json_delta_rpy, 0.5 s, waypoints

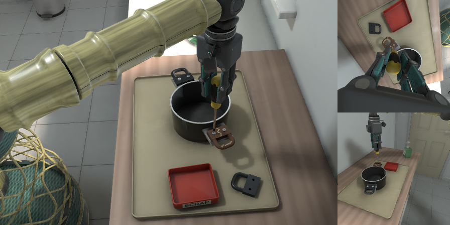R 836 -57 240, 1 0 -100, -88 47 -1, 27. Camera 845 -688 836, -13 67 -73, 99 14 -5

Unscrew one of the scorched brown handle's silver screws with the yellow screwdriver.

{"arm": {"position": {"x": 2.6, "y": -3.7, "z": 0.0}, "rotation": {"roll": 0.4, "pitch": -0.1, "yaw": -62.1}, "grip": 0.16}}
